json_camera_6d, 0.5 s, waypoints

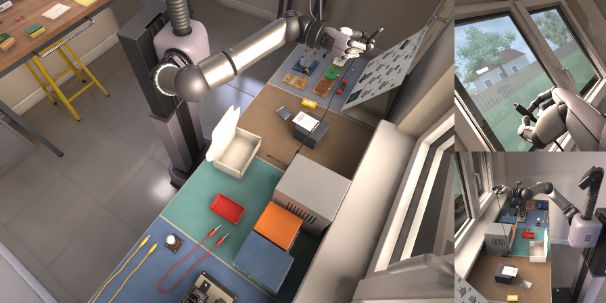R 338 -255 594, 100 0 0, 0 79 -61, 2, tips 14 28 91, 15 48 91, 6 38 53, -8 37 46. Base. Camera 1003, -4 -51 -86
{"arm": {"position": [0.338, -0.255, 0.594], "rotation": [0.002, -0.611, -0.792, 0.002, 0.792, -0.611], "gripper": 0.002, "thumb": [0.014, 0.028, 0.091], "index": [0.015, 0.048, 0.091], "middle": [0.006, 0.038, 0.053], "ring": [-0.008, 0.037, 0.046]}, "base": [0.000, 0.000, 0.000]}

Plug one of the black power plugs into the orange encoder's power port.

{"arm": {"position": [0.394, -0.307, 0.622], "rotation": [-0.006, -0.614, -0.789, 0.078, 0.786, -0.613], "gripper": 0.000, "thumb": [0.016, 0.034, 0.088], "index": [0.016, 0.043, 0.088], "middle": [0.006, 0.038, 0.053], "ring": [-0.008, 0.037, 0.046]}, "base": [-0.020, -0.024, -0.059]}
